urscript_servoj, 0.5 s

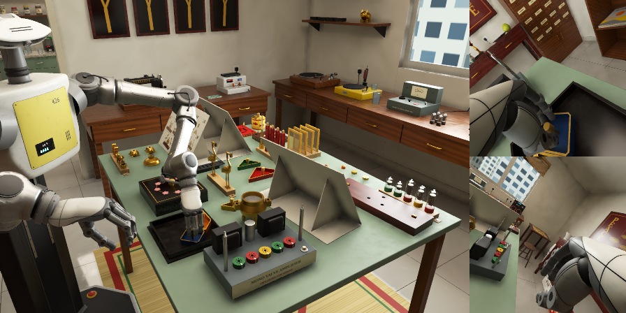R joints 23 96 -41 130 25 -20 66, 575 -347 311, 38 18 -91, 82 38 42, 27, tips 15 29 134, 25 72 136, 6 72 135, -11 73 131. L joints 66 50 -100 112 27 -30 54, 558 52 52, 3 -1 -100, -55 83 -2, 23, tips 15 -32 135, 25 -69 135, 7 -72 136, -11 -67 131. Torso joints 800. Base. Camera 993 -872 784, -26 87 -41, 96 27 -2
servoj([0.4085, 1.6829, -0.7156, 2.2753, 0.4383, -0.3512, 1.1527]) # right
rq_move(189) # right
set_thumb([0.015, 0.029, 0.134]) # right
set_index([0.025, 0.072, 0.136]) # right
set_middle([0.006, 0.072, 0.135]) # right
set_ring([-0.011, 0.073, 0.131]) # right
servoj([1.1435, 0.8639, -1.7446, 1.9518, 0.4789, -0.5235, 0.9388]) # left
rq_move(198) # left
set_thumb([0.015, -0.032, 0.135]) # left
set_index([0.025, -0.069, 0.135]) # left
set_middle([0.007, -0.072, 0.136]) # left
set_ring([-0.011, -0.067, 0.131]) # left
set_torso([0.800])
set_base([0.000, 0.000, 0.0000])

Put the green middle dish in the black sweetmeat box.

servoj([0.4069, 1.6835, -0.7142, 2.2762, 0.4368, -0.3513, 1.1542]) # right
servoj([1.1740, 0.9250, -1.7193, 2.0194, 0.5126, -0.5780, 0.9796]) # left
rq_move(201) # left
set_thumb([0.015, -0.030, 0.135]) # left
set_index([0.025, -0.071, 0.135]) # left
set_middle([0.007, -0.070, 0.136]) # left
set_ring([-0.011, -0.072, 0.131]) # left
set_base([0.000, 0.000, -0.0003])
